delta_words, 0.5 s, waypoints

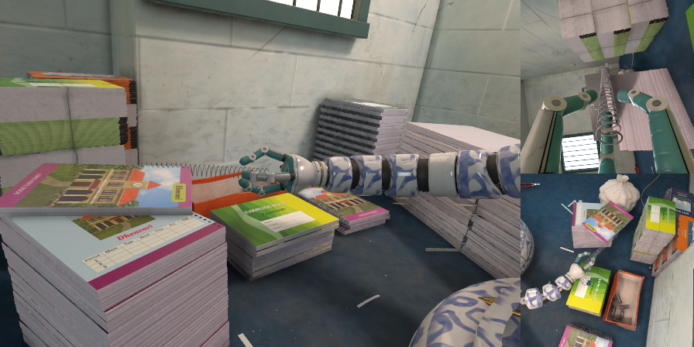R -8 242 696, -98 0 -19, 12 77 -63, 34, tips 0 -25 147, 22 13 146, -21 12 146. Camera 480, 3 33 94, 100 -9 0

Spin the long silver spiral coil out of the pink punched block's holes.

R left 1 up 1 near 1 tipnear 52 tipright 10 close 1t500500500i500499500m500500500
